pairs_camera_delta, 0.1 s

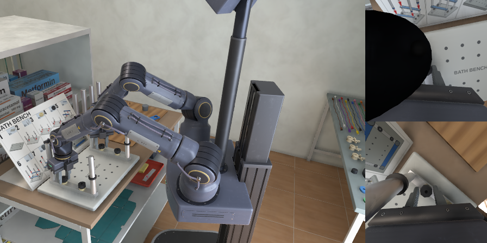R -405 119 1470, -14 81 57, 90 -13 40, 36. L -498 238 1234, -19 82 53, 58 -34 74, 29. Base. Camera 1618, 8 -88 -47

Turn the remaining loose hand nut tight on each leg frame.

R: position x=+0 y=+0 z=+0 rotation rx=+0.1 ry=-0.1 rz=-0.1 grip=+3 | L: position x=+0 y=+0 z=+0 rotation rx=-0.1 ry=+0.3 rz=+0.1 grip=-6 | base forward=+0 left=+0 turn_left=+0.0
